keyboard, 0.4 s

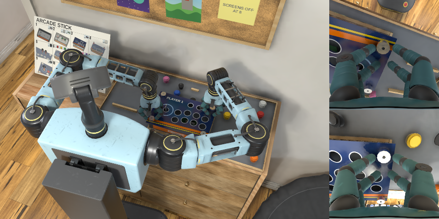R 195 1138 830, 0 100 0, 96 0 -28, 30, tips 18 -23 131, 19 23 131, -19 15 129, -19 -15 129. L -75 1138 813, 0 100 0, -100 0 5, 30, tips 19 23 131, 19 -23 131, -19 -15 129, -19 15 129. Base. Camera 1227, -1 81 59, 100 1 0

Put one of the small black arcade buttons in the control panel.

R> d1 x1 index 0 -1 0 middle 0 3 1 ring 0 -3 1 L> x1 thumb -1 -1 0 index 0 2 0 middle 0 -2 1 ring 0 2 0
